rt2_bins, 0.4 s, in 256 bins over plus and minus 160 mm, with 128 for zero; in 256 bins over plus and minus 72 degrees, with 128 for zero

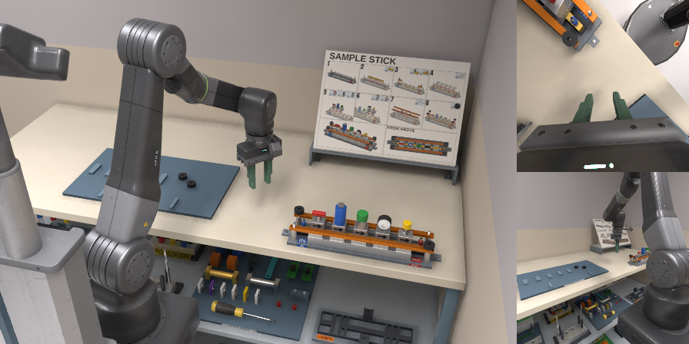R 492 -189 111, 0 0 -100, -73 68 0, 37. Base. Camera -699 -518 933, 81 23 -54, 26 -96 -1

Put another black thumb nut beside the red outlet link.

0 149 199 113 128 128 157 170 128 128 128
